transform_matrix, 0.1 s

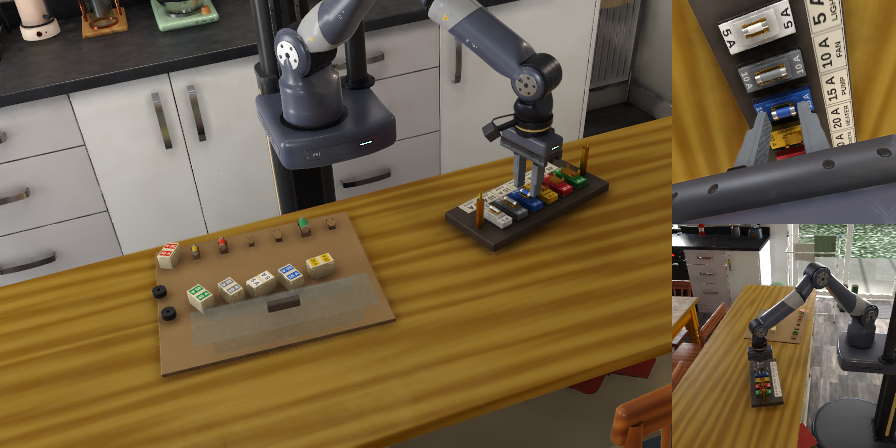R 534 294 66, 0 0 -100, -96 -27 0, 31. Base. Camera 1523 -341 823, -79 20 -58, 30 95 -9
matrix: 0.268 -0.963 0.001 0.534 -0.963 -0.268 -0.004 0.294 0.004 0.000 -1.000 0.066; gripper: 0.031
base: 0.000 0.000 0.000

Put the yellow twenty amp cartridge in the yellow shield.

matrix: 0.268 -0.963 0.002 0.532 -0.963 -0.268 -0.004 0.287 0.004 -0.001 -1.000 0.081
